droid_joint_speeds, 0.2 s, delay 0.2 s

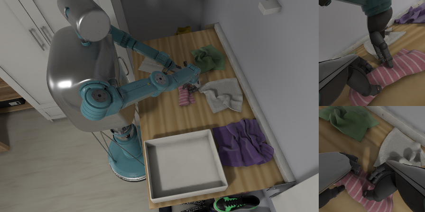R joints 62 -23 -82 11 67 -57 45, 468 92 810, -53 21 -82, 84 -3 -54, 34, tips 15 22 125, 21 71 126, 4 71 125. L joints 20 34 -49 98 12 -50 56, 449 155 805, 1 -21 -98, -100 3 -1, 40, tips 15 -19 124, 21 -73 126, 4 -76 125. Torso joints 391. Base. Camera 257 -713 1915, 1 55 -84, 98 -18 -11

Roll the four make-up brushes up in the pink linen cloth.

[0.00, 0.01, 0.00, 0.02, 0.00, -0.01, 0.01, 0.64, 0.000, 0.000, 0.000, 0.000, 0.000, 0.000, 0.000, 0.000, 0.000, -0.03, 0.00, 0.01, 0.04, -0.09, -0.02, 0.03, 0.58, 0.000, 0.032, 0.003, 0.000, -0.026, 0.003, 0.000, -0.013, 0.004, 0.000, 0.000, 0.000, 0.00]
